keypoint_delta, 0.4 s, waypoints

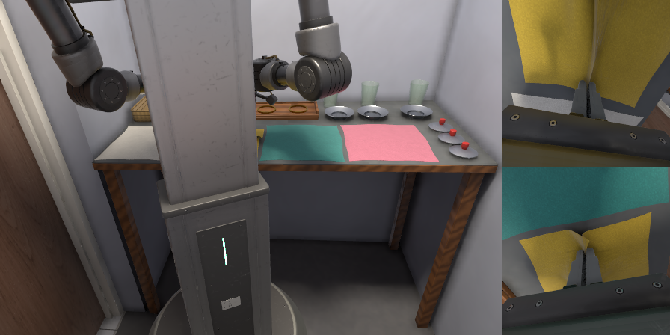R -33 489 996, 0 100 0, -11 0 -99, 3. L -212 491 1014, -1 100 0, -11 0 -99, 2. Base. Camera 511, -3 52 85, 100 5 0

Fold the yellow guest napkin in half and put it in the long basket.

R500462497500498503501500512 L500461497500501503501499512 B500500500
